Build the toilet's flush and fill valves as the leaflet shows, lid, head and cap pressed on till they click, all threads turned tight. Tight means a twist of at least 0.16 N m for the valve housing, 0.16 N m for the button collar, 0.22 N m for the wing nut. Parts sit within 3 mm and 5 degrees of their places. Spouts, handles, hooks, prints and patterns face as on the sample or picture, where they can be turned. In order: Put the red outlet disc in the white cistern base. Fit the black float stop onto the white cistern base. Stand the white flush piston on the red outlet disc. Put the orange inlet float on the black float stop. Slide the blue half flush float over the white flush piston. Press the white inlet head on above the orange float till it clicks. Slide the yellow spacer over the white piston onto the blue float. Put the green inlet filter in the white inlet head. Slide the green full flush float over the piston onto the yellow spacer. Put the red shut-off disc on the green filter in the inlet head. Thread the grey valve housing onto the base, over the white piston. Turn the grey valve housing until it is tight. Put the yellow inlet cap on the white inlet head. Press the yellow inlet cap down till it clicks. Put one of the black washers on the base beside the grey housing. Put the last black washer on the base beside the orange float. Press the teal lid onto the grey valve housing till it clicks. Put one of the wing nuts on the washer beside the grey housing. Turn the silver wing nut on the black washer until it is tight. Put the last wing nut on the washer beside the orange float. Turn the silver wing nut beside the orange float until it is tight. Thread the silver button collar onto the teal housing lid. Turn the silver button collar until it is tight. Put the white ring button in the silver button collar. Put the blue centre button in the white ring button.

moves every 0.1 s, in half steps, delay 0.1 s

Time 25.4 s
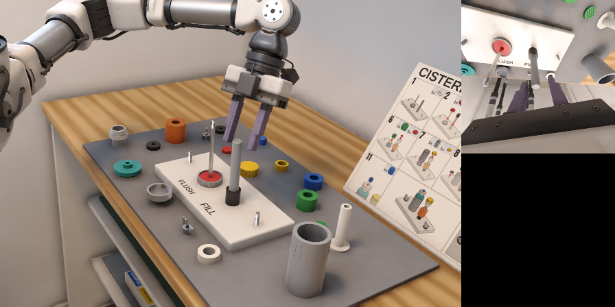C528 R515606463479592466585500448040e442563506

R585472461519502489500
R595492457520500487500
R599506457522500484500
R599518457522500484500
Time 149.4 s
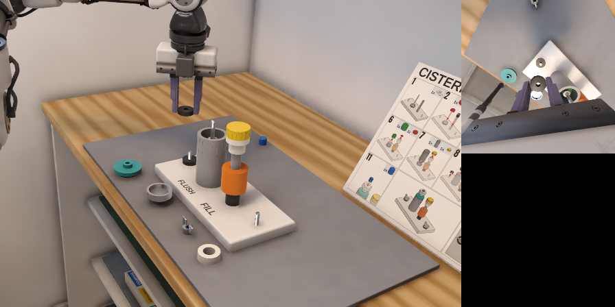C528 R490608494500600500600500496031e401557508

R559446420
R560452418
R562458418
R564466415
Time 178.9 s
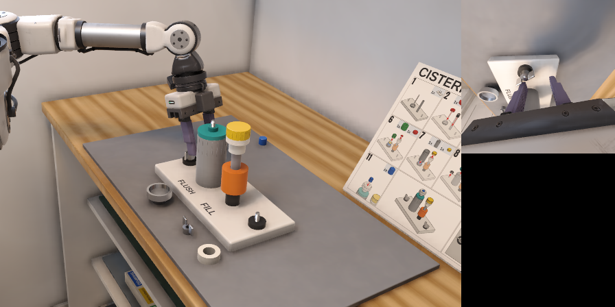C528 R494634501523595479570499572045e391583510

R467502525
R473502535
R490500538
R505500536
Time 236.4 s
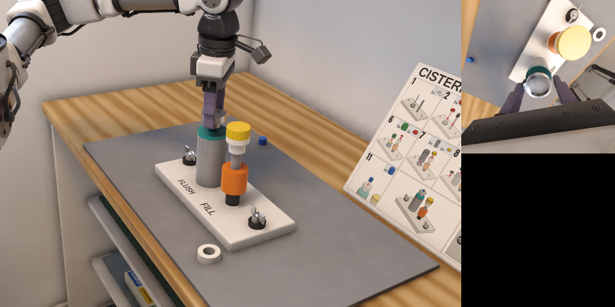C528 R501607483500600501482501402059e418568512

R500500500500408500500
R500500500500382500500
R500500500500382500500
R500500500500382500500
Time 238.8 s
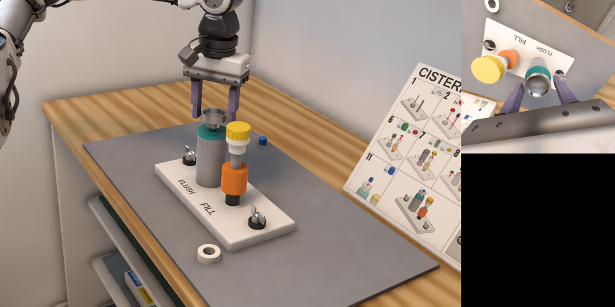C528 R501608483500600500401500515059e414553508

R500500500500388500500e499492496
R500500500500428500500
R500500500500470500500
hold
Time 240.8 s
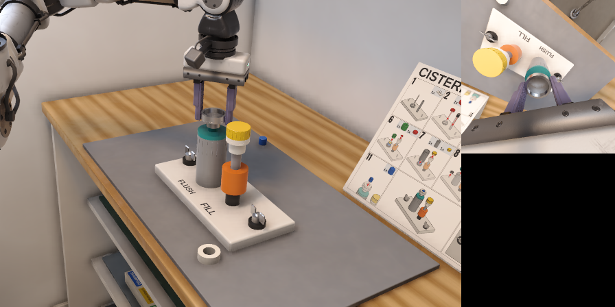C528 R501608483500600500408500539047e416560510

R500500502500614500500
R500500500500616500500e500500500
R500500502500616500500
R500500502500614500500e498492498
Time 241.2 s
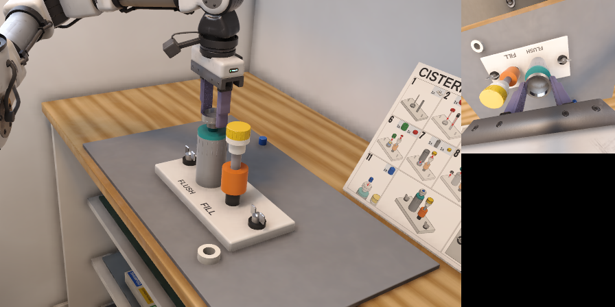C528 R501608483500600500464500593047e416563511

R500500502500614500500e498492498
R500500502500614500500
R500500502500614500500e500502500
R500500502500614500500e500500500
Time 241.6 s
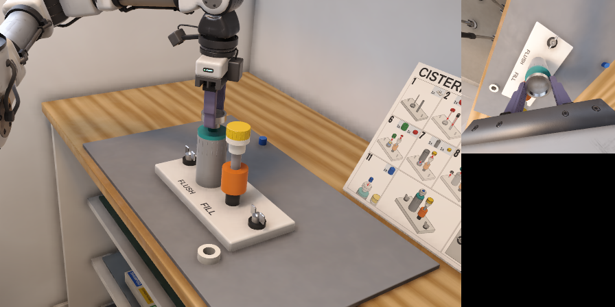C528 R501608483500600500541500591047e417564511

R500500502500614500500
R500500502500614500500e498492498
R500500502500614500500
R500500502502614500500e500500500
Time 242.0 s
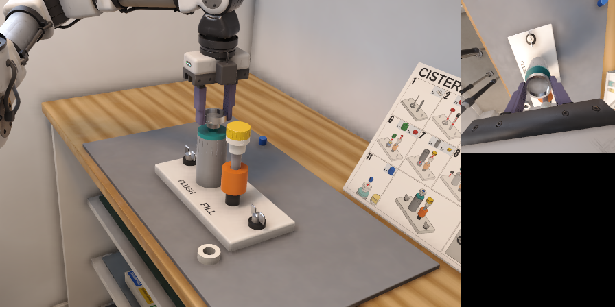C528 R501608483500600500594500534047e416563511

R500500502500616500500e498492498
R500500502500614500500
R500500502502614500500e502502500
R500500502502616500500e502494498
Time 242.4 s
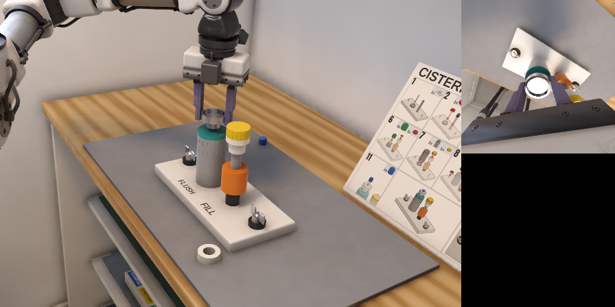C528 R501608483500600500591500458048e417564511

R500500502500618500504
R498500500500612500500e502502500
R498500498500574502500
R498500500500534500500
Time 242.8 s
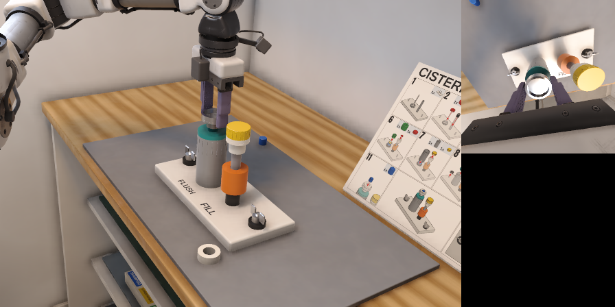C528 R501608483500600500543500410047e417564511

hold
hold
hold
hold
R498500500500502500513
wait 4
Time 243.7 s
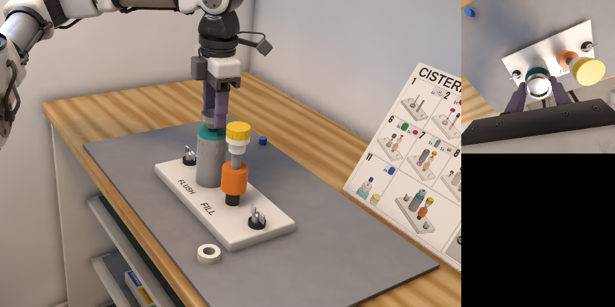C528 R501608483500600500541500409051e416564511

hold
R500494500
R500484500
R501468492
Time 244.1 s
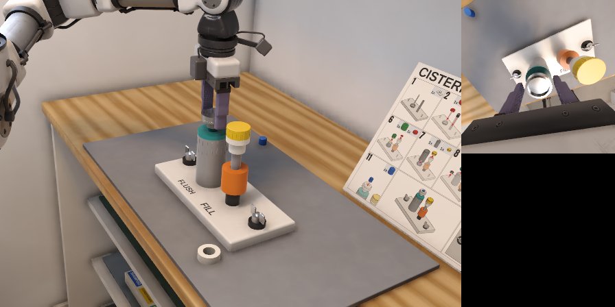C528 R501607483500600500540500408059e416563511

R501454478
R503452453
R503468427500496500500e528462488
R504492406
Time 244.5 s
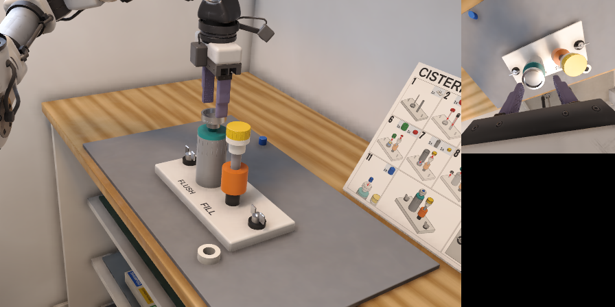C528 R501598477500600500540500408059e420557509

R504514396500496500500
R504532396500496500500
R505544400498494500500
R504554406
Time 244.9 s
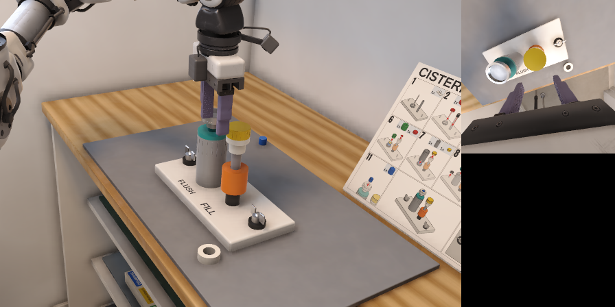C528 R502602456500600501543500410059e430554507

R504564410498496500500
R504574418
R503582427500498500500
R503586441500498500500
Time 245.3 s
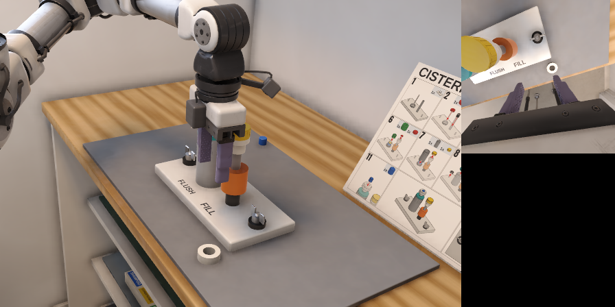C528 R503616439500600500545500411059e443556504

R501588455
R502582471
R500566486
R501546496
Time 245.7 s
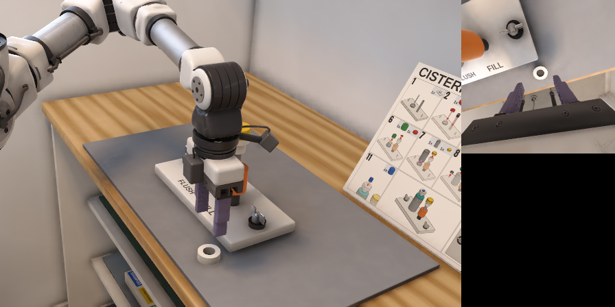C528 R503633430500600500546500411059e452563503

R500528498
R500516500
hold
hold
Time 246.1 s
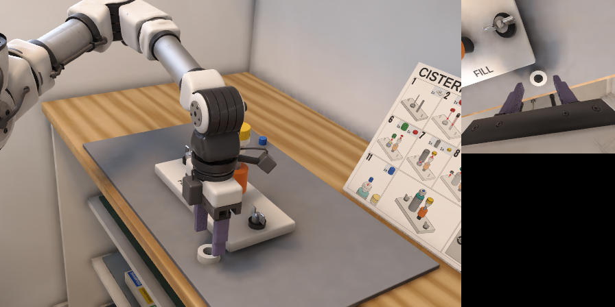C528 R503638430500600500546500411059e453565503

hold
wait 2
R500506500500498500500
R502514500
R502524498
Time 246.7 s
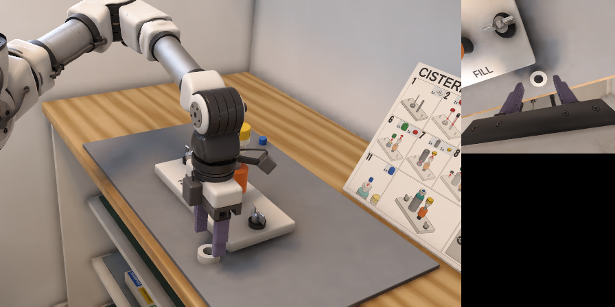C528 R503639430500600500547500412059e453565503

R502526500
R500520500
R500514500
hold
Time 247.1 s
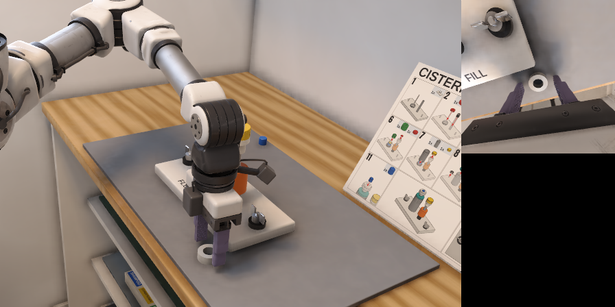C528 R504643430500600500547500412059e454567503

hold
hold
R500500500498500500473
hold
hold
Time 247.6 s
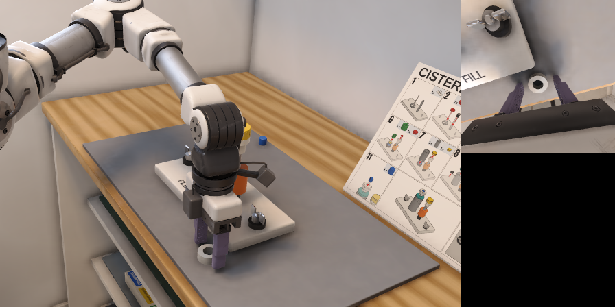C528 R504644430500600499547500412059e454568503

hold
hold
hold
R500494500
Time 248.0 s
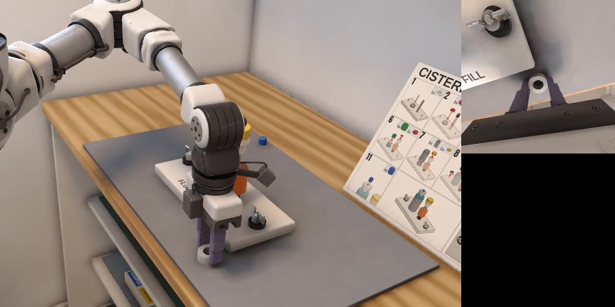C528 R504644430500600499547499412035e454568503

R498482500500500500497
R498460502502500500497
R501436504
R500414512500498500500
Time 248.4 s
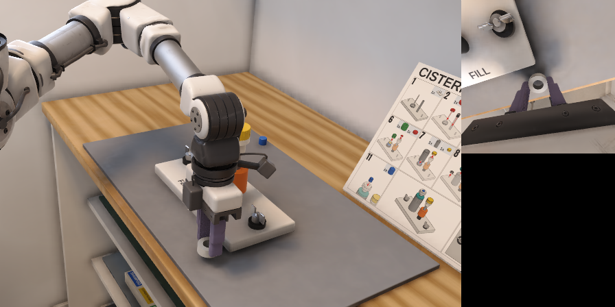C528 R504637430500600500547500412035e452564503

R499400520
R499396533500496500500
R499398545500496500500
R497404559500494500500
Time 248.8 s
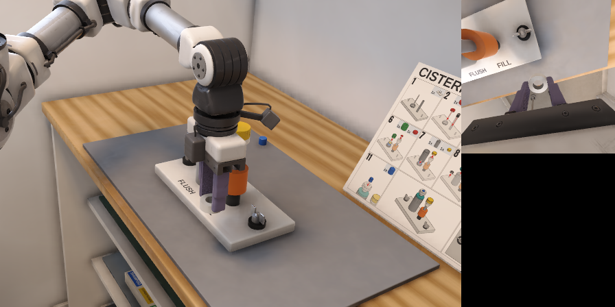C528 R503616436500600499549499413035e443555504

R497412571500494500500
R496422582500492500500
R498434589500492500500
R497446598500490500500e440492507
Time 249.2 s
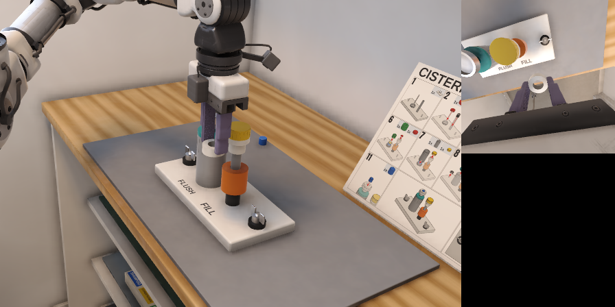C528 R503600452501600499553499415035e431552506

R496458604500490502500e442496507
R494472606502490502500
R496488604502490500500
R496506590502492500500
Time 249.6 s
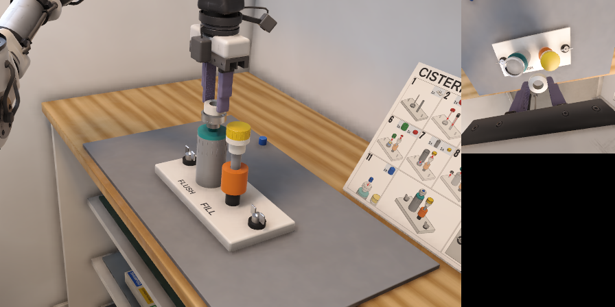C528 R502593473500600499559499419035e420553508

R496520567500494500500
R498526541500496500500
R501522520
R501514506
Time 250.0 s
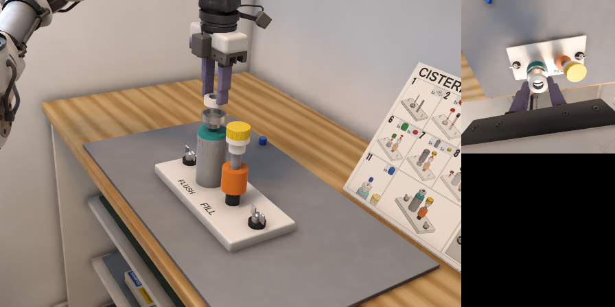C528 R501598483500600499562499421035e416557509

R500506500
hold
hold
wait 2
R500508500
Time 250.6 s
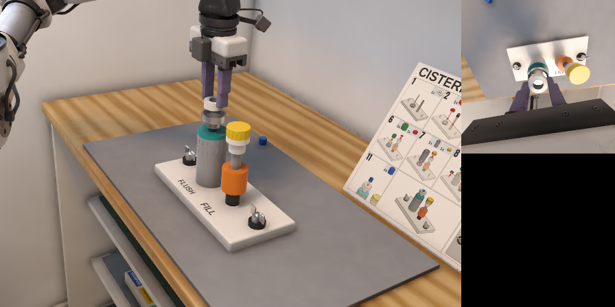C528 R501598483500600499561499421035e416557509

R500516498500500502500
R500520498
R502516498
R500514500
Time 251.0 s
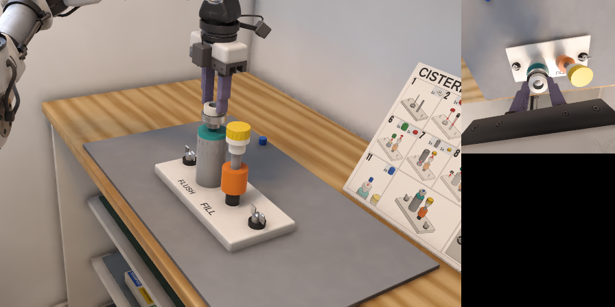C528 R501602483500600500561500421035e417559509

R500512500
hold
hold
hold
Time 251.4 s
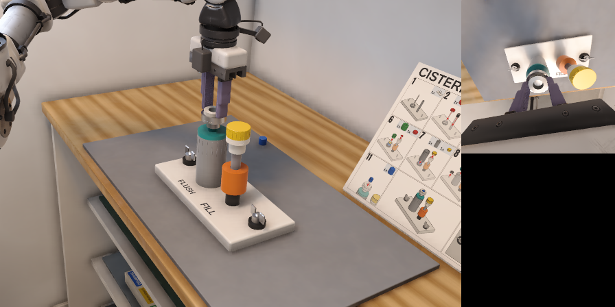C528 R501603483500600500561500421035e417559510

hold
hold
R500500500500500500515
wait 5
R500494502
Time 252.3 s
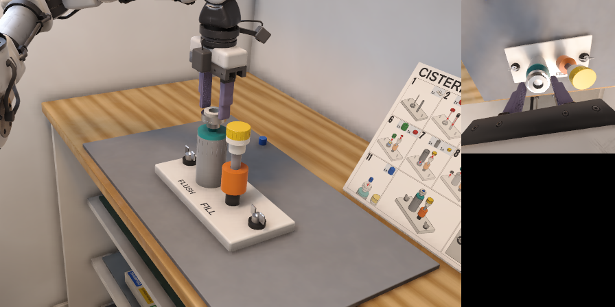C528 R501603483500600500561500421050e417559510

R500484502
R506476511500498500500
R515472530
R528484552500496500500
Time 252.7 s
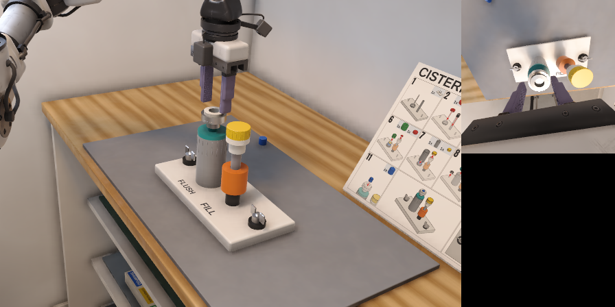C528 R502599486500600500562500422050e417558509

R538506575500494500500
R544528586500492500500
R546540590502492500500
R546548588502492500500
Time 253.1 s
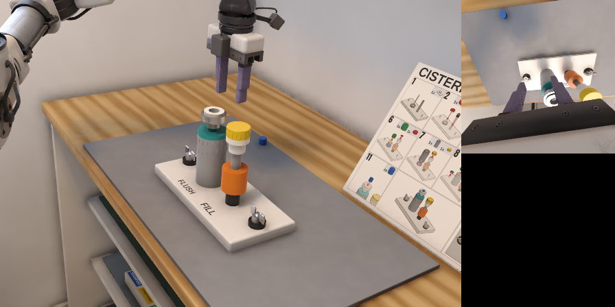C528 R511603502499600499566500425050e423561510

R543554584502492500500
R543558582502492498492
R543562582502492498500
R543564580500494498500
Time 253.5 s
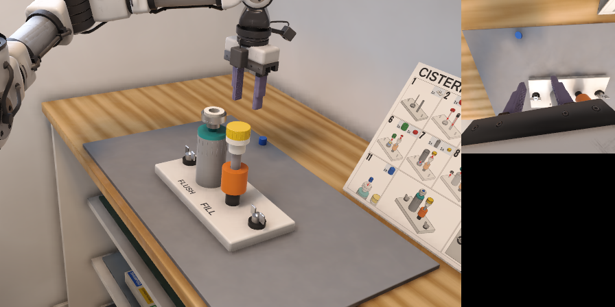C528 R519614519500600500570500429050e430567510

R540568579500494500500
R538570573502494500500
R534570566502494500500
R526564553502494500500
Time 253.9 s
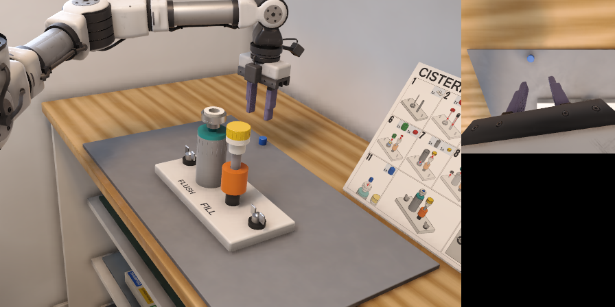C528 R526628533499600499573500431042e440574509

R520554537
R511542521
R505528509
R503516504
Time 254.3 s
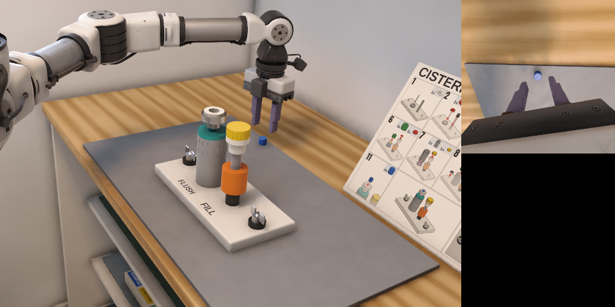C528 R529637539499600500574501433042e445579508

hold
hold
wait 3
R500506500
R500516500
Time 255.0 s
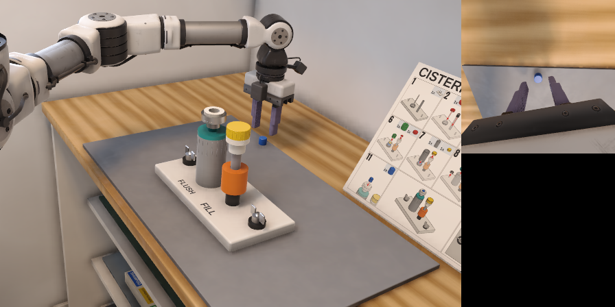C528 R529638539499600500574501433042e445579508

R500524500
R500528500
R500522498
R498516498
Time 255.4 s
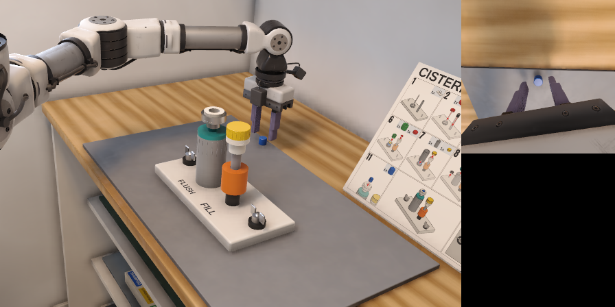C528 R529642539499600500574501433042e445582508

hold
R500502502
hold
R502500500500500500473
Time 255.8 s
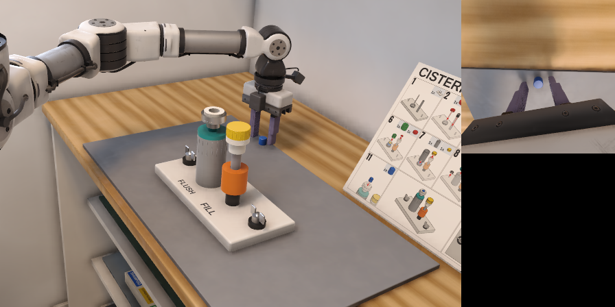C528 R529644539499600500574501433042e445582508

hold
hold
hold
hold
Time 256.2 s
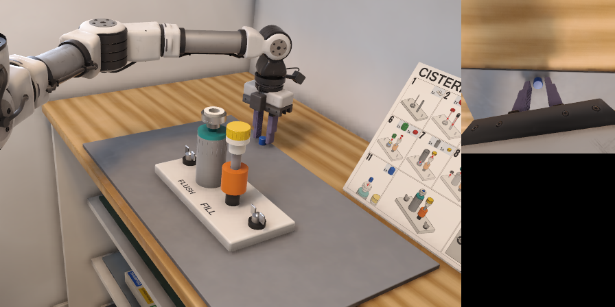C528 R529644539499600500574501433018e445582508

hold
R498494500
R498484498500500500496
R494466489
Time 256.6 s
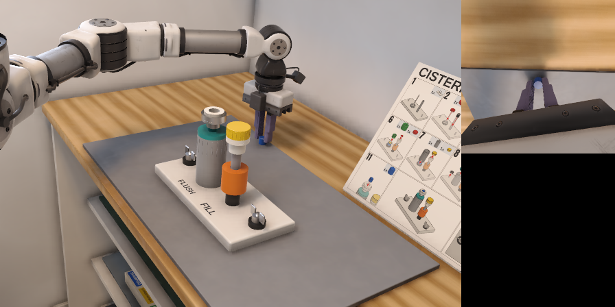C528 R529642539499600500574501433018e444582508

R488448474
R477432457
R469422444
R466422434
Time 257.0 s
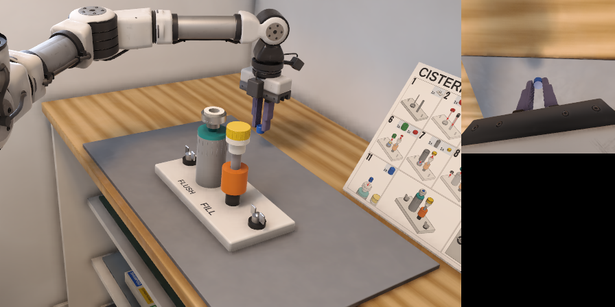C528 R525630531500600501574501433018e438575510

R465424429
R462428425
R460430423
R460432421
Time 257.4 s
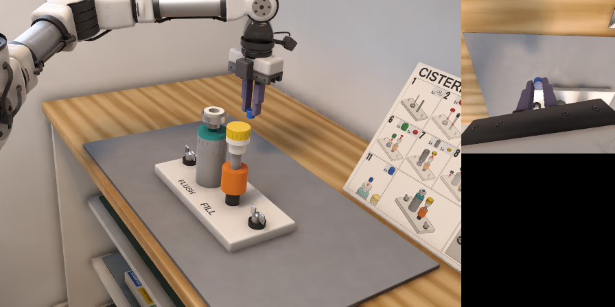C528 R518615516500600501574501433018e428567510

R459434419
R459438417
R459440417
R459446417
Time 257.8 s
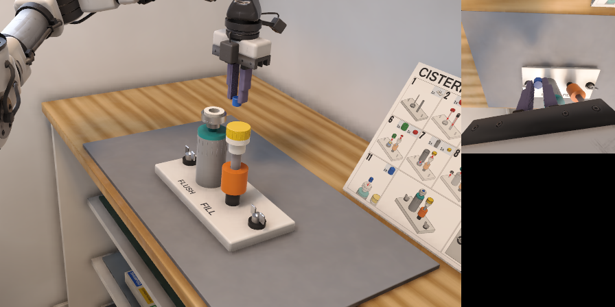C528 R510602500500600501574500433018e422559509

R459452419
R463466429
R471484442
R480500461
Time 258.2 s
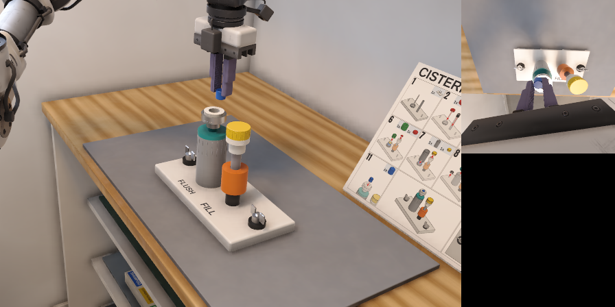C528 R502595485500600500574500433018e417555508

R491510479
R497510492
hold
hold
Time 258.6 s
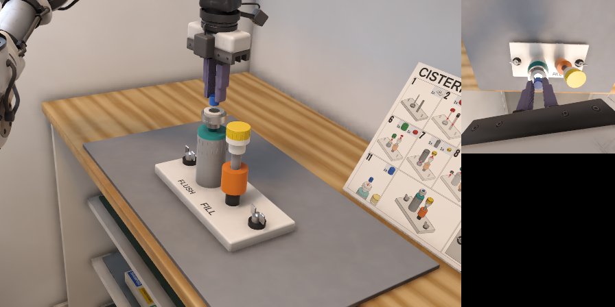C528 R501597483500600500574500433018e417555508

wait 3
R500508500
R502518500
R502522500
R500518500
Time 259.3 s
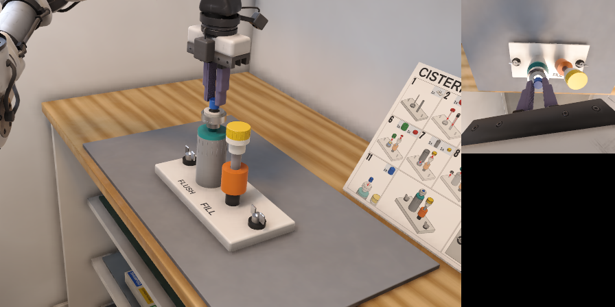C528 R501599483500600500574500433018e417557509

R498516500
R500514500
R500510500
R500504500500500498500
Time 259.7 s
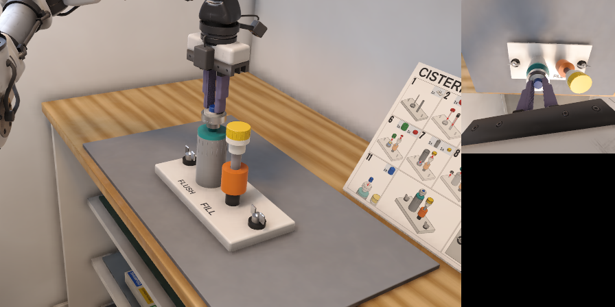C528 R501602483500600500574500433018e416558509

hold
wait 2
R502500500500500500513
hold
R500500500
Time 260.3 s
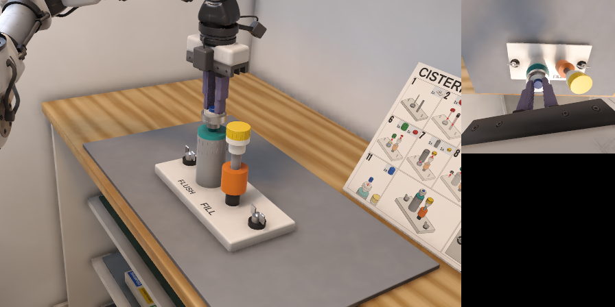C528 R501602483500600500574499433018e416558509

hold
hold
hold
R500492500
R500480498
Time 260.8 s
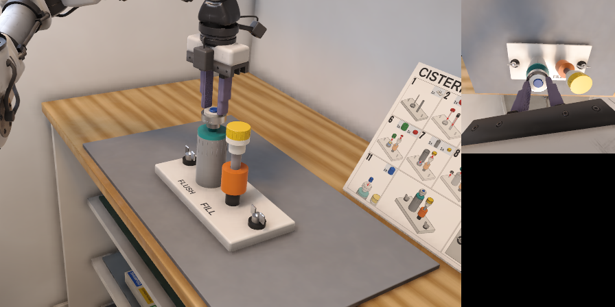C528 R501602483500600500574499433031e416558509

R495460493
R488438486e494462487
R474428474500500502540
R463428459500500500540
